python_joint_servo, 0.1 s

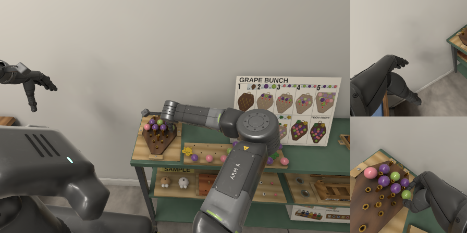R joints 111 30 -115 97 64 -56 76, 579 -105 54, 1 1 -100, 100 5 1, 12, tips 13 29 123, 16 67 125, 6 44 63, -11 43 57, -22 41 52. L joints -10 122 37 106 104 -66 36, 464 333 290, 0 0 -100, -100 0 0, 96, tips 15 12 123, 21 -106 124, 4 -106 125, -13 -107 122, -28 -104 102. Torso joints 238. Base. Camera -26 -205 714, 71 10 -70, 11 -99 -2
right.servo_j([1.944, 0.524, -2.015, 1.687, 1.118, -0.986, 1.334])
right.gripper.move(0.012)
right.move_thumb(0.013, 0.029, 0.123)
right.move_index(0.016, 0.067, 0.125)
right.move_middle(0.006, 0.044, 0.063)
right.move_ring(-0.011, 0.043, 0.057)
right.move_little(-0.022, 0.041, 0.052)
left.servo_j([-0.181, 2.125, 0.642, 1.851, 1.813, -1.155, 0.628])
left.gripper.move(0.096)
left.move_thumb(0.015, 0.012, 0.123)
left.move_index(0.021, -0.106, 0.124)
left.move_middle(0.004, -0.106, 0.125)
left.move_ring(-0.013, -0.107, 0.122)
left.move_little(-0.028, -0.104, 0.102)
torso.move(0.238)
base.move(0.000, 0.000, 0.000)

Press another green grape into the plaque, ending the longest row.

right.servo_j([1.947, 0.526, -2.014, 1.688, 1.129, -0.991, 1.326])
right.gripper.move(0.013)
right.move_thumb(0.013, 0.027, 0.123)
right.move_index(0.016, 0.068, 0.125)
right.move_ring(-0.010, 0.043, 0.057)
left.servo_j([-0.183, 2.124, 0.641, 1.853, 1.811, -1.153, 0.629])
torso.move(0.239)
